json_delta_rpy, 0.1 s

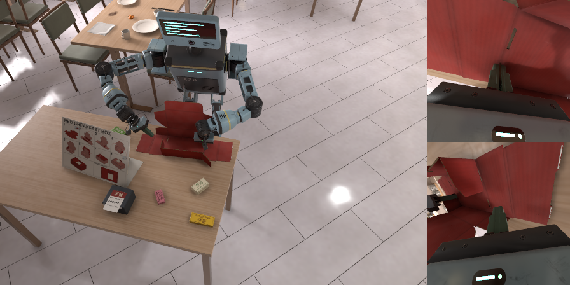R 478 -227 58, -1 62 -79, 0 -79 -62, 0. L 489 101 17, -23 -1 -97, 3 -100 0, 3. Base. Camera 1657 312 1410, -65 -9 -76, -13 99 0

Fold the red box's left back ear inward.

{"right": {"position": {"x": -18.6, "y": -9.5, "z": -4.0}, "rotation": {"roll": 2.7, "pitch": 0.1, "yaw": 0.0}}}
